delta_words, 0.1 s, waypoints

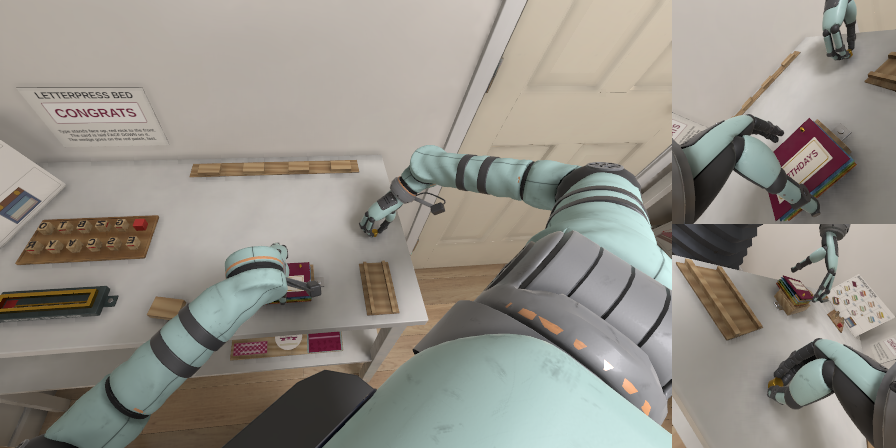R 128 596 445, 0 100 0, -95 0 -32, 11, tips 13 28 104, 18 52 105, 3 52 105. L -81 548 288, 4 100 -2, 11 -2 -99, 81, tips 13 11 103, 18 -90 104, 3 -89 105. Base. Head -40 49. Camera 1415, 4 79 61, 100 -5 0

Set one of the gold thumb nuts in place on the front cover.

R up 6 tipaway 0 close 11t501506499i499496499m500499500 L up 12 near 9 tipaway 0t500499500i500500500m500500500 B500500500 E504501
